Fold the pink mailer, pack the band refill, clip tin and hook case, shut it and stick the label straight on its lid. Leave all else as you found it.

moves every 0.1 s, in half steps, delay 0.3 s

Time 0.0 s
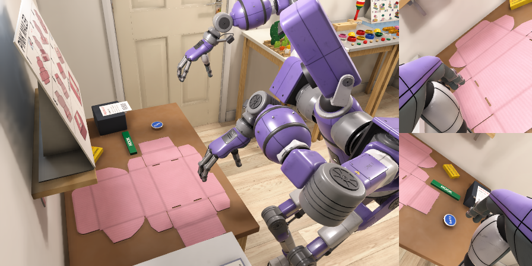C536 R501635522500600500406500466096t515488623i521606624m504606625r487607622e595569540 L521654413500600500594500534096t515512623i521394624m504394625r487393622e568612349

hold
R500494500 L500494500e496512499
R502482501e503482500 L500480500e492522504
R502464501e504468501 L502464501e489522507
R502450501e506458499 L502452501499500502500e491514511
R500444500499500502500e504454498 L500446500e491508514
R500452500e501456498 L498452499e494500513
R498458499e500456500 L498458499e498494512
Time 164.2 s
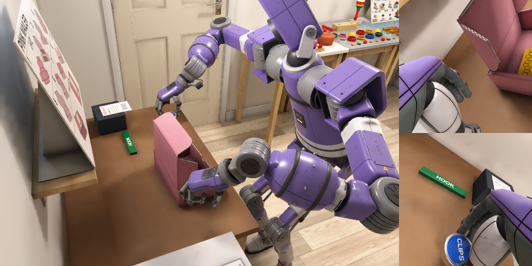C536 R473672511493600498404493473042t515506624i523564626m506562626r490541558e528610588 L508658384496600502597504478042t515482624i523425625m506425625r490459566e602626355

Rr500501499
R498494483503498497500
R498486462504496493500
R505466437508496491500
R518446422510494488500
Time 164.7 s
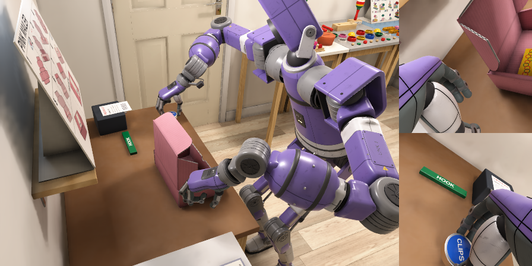C536 R474671511493600498404493473042t515505624i524563625m506562626r490542556e529610588 L508658384496600502597504478042t515482624i523425625m506425625r490459566e602626355

R531444409510492488500
R536458403509492489500
R543462403505494491500e418496404
R551456407504494493500e428484405
R557450418502492494500
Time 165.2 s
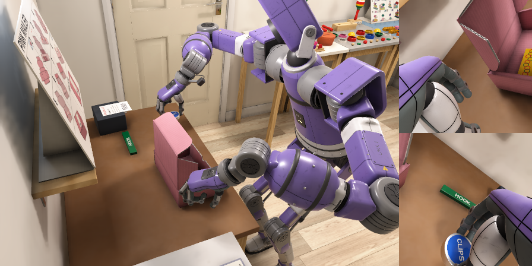C536 R478661493503600505406504467042t515505624i524563625m506562626r490543555e513613576 L508658384496600502597504478042t515482624i523425625m506425625r490459566e602626355

R563450420501492496500
R553474419497492500500
R537504411493494505500
R516540412491494508500e475522417
R496566419491494511500e485536433
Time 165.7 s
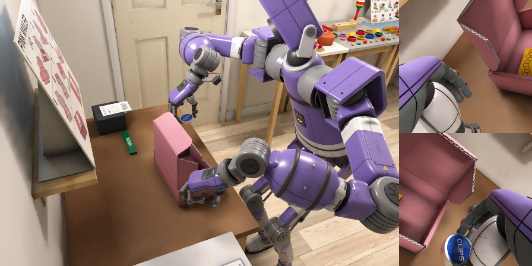C536 R492650470507599507408509462042t515505624i524563625m506562626r490543555e495610552 L508658384496600502597504478042t515482624i523425625m506425625r490459566e602625355

R480580429490494512500e494548451
R473586439489496514500e499554463
R474590453491498511500e503552474
R479588472494498508500e507548488
R487574487
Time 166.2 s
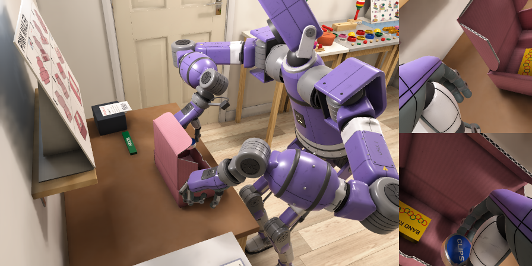C536 R493663449498600500410499457042t515505624i524563625m506562626r490543555e489616532 L507658384496600502597504478042t515482624i523425625m506425625r490459566e602626355

R494556498
R497532500
hold
hold
Rt501515499i499493498m500493497
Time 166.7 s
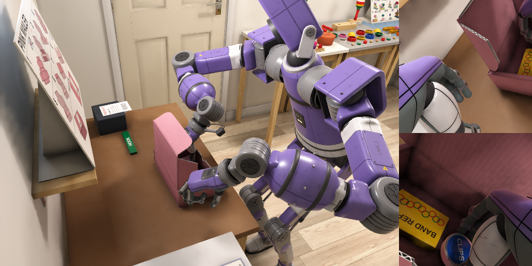C536 R489681443494600497410493456042t515505624i524563625m506562626r490543555e490627528 L507658385496600502597504478042t515482624i523425625m506425625r490459566e602626355

Rt500506500i499497499m500497499
Rt500499500i500501500m500501500
Rt500499500i500501500
Rt500498500i500501500m500502500
R500504503t500498500i500502500m500502500
R500502503t500498500
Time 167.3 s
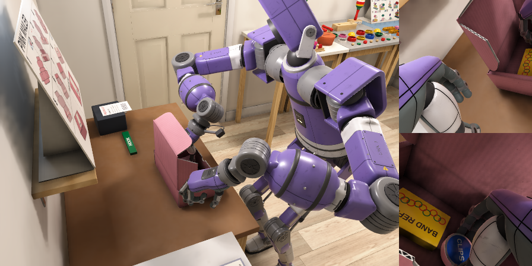C536 R489681443494600497411493456044t515504624i524564626m506563626r490543555e491628528 L508658384496600502597504478042t515482624i523425625m506425625r490459566e602626355

R502486504t500498500
R503462505t500496500i500502500m500502500
R508430512501502498500t500499500i500508500m500507500r500498504e492460504
R518412522504502495500t500504500i500511499m500512499r500497506e492444504
R526414544510502490500t500507500m500511499r500497507e494446523
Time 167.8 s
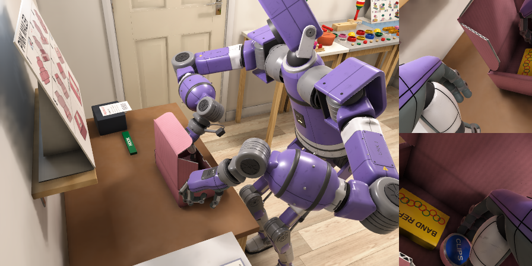C536 R489680444494600497410493456049t515502624i524567626m506565626r490543555e491628528 L507658384496600502597504478042t515482624i523425625m506425625r490459566e602626355

R530430571516504484500t500508501i500505500r500499506
R520466592518504481500t500507500m500503500r500500505
R509492603518502481500t500506500r500501503
R477512597514500486500t500505500
R444518581506500492500t500505500e538494596
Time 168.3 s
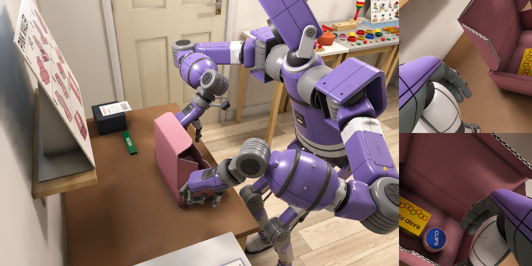C536 R495661455502600504409503458055t515508624i524578625m506578625r490540564e489616533 L508658384496600502597504478042t515482624i523425625m506425625r490459566e602626355

R414518561500502500500
R397514540493502505500
R391514529491502508500
R388516527491500511500
R396524529489500514500
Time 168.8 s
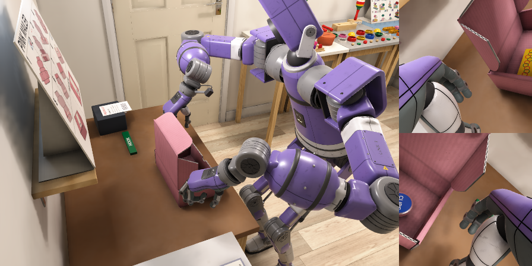C536 R483663476509599510409512459048t515515624i524578625m506578625r490540566e497614556 L508658385496600502597504478042t515482624i523425625m506425625r490459566e602625355

R398532536487500515500
R418530531487500515500
R439520520490500515500e510502513
R464510509494500511500
R485504503
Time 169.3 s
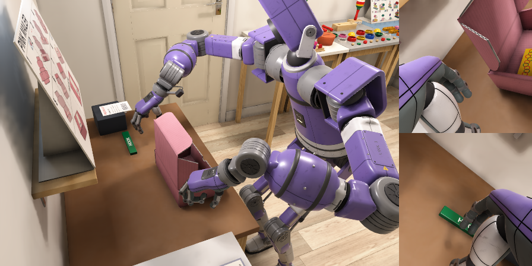C536 R456669483499600501409500459048t515515624i524578625m506578625r490540566e503617564 L507658385496600502597504478042t515482624i523425625m506425625r490459566e602625355

hold
hold
R488508493
R476516485
R459528477
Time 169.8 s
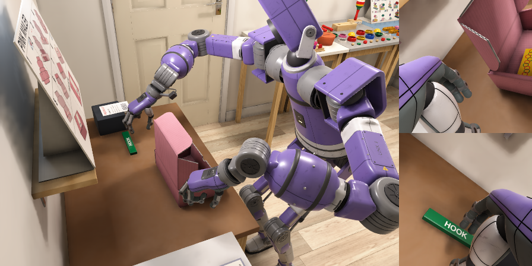C536 R449671485494600497409493459048t515515624i524578625m506578625r490540566e504617566 L507658384496600502597504478042t515482624i523425625m506425625r490459566e602626355

R450538472
R461546478
R478546489
R491530498
hold
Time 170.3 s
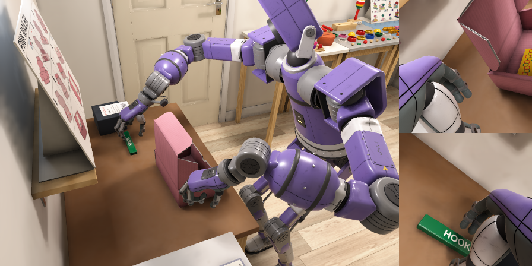C536 R441678480494600497409493459048t515515624i524578625m506578625r490540566e500620560 L507658384496600502597504478042t515482624i523425625m506425625r490459566e602626355

hold
Rt500503500i500497500m500497500
Rt500505500i500495500m500495500
Ri500495500
Ri500495500m500495500
Rt501505500i500495500m500495500
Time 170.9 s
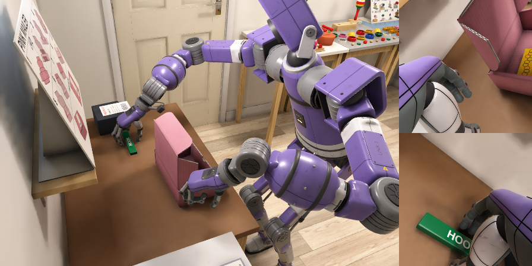C536 R439682479494600497409493459047t515514624i524577625m506577625r490540566e499623557 L508658385496600502597504478042t515482624i523425625m506425625r490459566e602626355

Ri500495500m500495500
Rt501501500i500495500m500495500
Ri500495500m500495500
Ri500495500m500495500
Ri500494500m500495500
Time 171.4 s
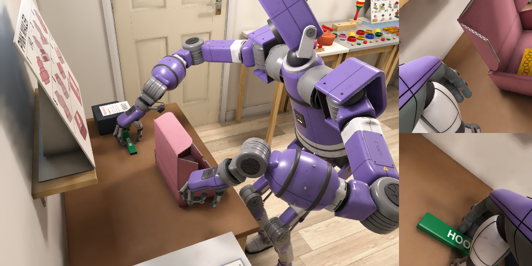C536 R439682479494600497409493459039t514515624i524569625m506569625r490540566e499623557 L508658385496600502597504478042t515482624i523425625m506425625r490459566e602626355

R500506500i500494500m500495500
Ri500494500m500495500
Ri500494500m500495500
Ri500494500m500495500
Ri499494500m500495500
